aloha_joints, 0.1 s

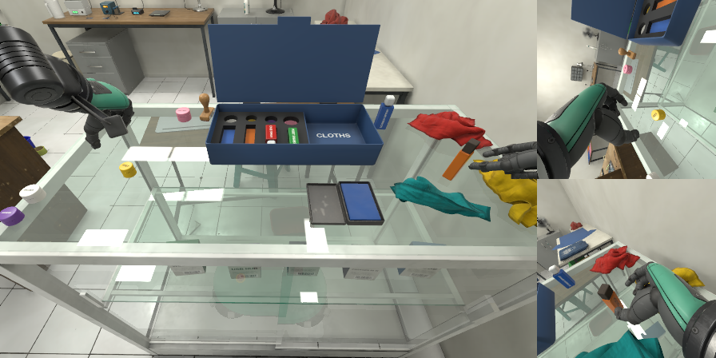R joints 87 102 -102 114 -141 25 -63, 487 -463 72, 61 46 -65, 60 -80 0, 31, tips 15 15 124, 15 78 125, 6 43 75, -10 40 66, -21 39 60. L joints 120 72 -116 120 56 -65 25, 504 318 130, 17 47 -87, -93 36 1, 35, tips 15 -12 125, 15 -81 125, 6 -43 74, -10 -40 66, -22 -39 60. Torso joints 362. Base. Head 0 44. Camera 94 0 415, 70 0 -71, 0 -100 0
[2.091, 1.254, -2.026, 2.088, 0.971, -1.139, 0.442, 0.37, 0.015, -0.012, 0.125, 0.015, -0.081, 0.125, 0.006, -0.043, 0.074, -0.010, -0.040, 0.066, -0.022, -0.039, 0.060, 1.525, 1.787, -1.781, 1.991, -2.468, 0.428, -1.108, 0.32, 0.015, 0.015, 0.124, 0.015, 0.078, 0.125, 0.006, 0.043, 0.075, -0.010, 0.040, 0.066, -0.021, 0.039, 0.060, 0.362, 0.000, 0.000, 0.000, -0.002, 0.768]

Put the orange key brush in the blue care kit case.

[2.091, 1.252, -2.027, 2.087, 0.971, -1.139, 0.442, 0.37, 0.015, -0.012, 0.125, 0.015, -0.082, 0.125, 0.006, -0.044, 0.074, -0.010, -0.040, 0.066, -0.021, -0.039, 0.060, 1.528, 1.778, -1.790, 1.988, -2.490, 0.430, -1.086, 0.32, 0.015, 0.016, 0.124, 0.015, 0.078, 0.125, 0.006, 0.043, 0.075, -0.010, 0.040, 0.066, -0.021, 0.039, 0.060, 0.362, 0.000, 0.000, 0.000, -0.002, 0.767]
